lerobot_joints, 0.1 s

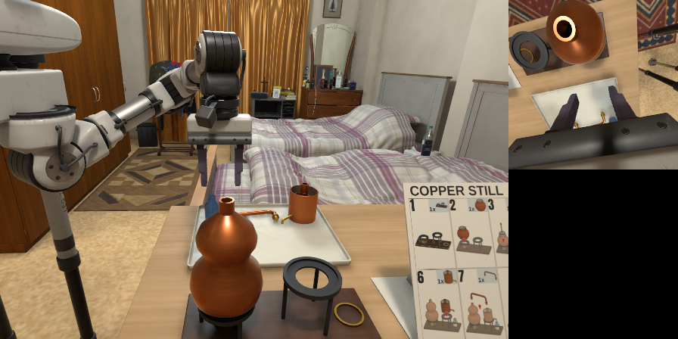R joints -61 108 64 121 61 101 16, 596 -35 265, 1 0 -100, -99 -11 -1, 52. Torso joints 633. Base. Camera 667 -556 477, -1 94 -34, 100 3 3
{"j1.pos": -60.7, "j2.pos": 108.3, "j3.pos": 64.0, "j4.pos": 121.1, "j5.pos": 60.8, "j6.pos": 100.8, "j7.pos": 15.8, "grip.pos": 47, "t1.pos": 633.1, "forward.pos": 0.0, "left.pos": 0.0, "turn_left.pos": 0.0}

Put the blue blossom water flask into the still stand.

{"j1.pos": -68.4, "j2.pos": 105.1, "j3.pos": 64.8, "j4.pos": 125.0, "j5.pos": 62.8, "j6.pos": 101.0, "j7.pos": 17.3, "grip.pos": 45, "t1.pos": 633.0, "forward.pos": -0.1, "left.pos": 0.0, "turn_left.pos": 0.0}
